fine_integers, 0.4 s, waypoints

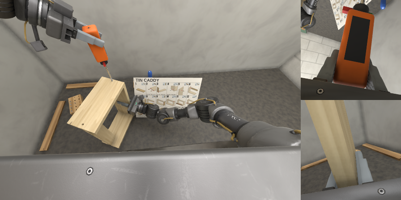R 478 172 183, 34 94 6, 94 -34 -1, 18. L 481 155 564, 27 -72 -64, 94 35 0, 42. Base. Camera 117 -2 764, 53 -2 -85, -3 -100 0
47782,17238,18321,-14118,-9777,-14909,1782,48139,15545,56429,13380,19225,-6323,4176,0,0,0

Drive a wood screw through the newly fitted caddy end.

47774,17210,18231,-14209,-9520,-14779,0,48309,15484,55701,13496,19214,-6307,3188,-13,1,-11
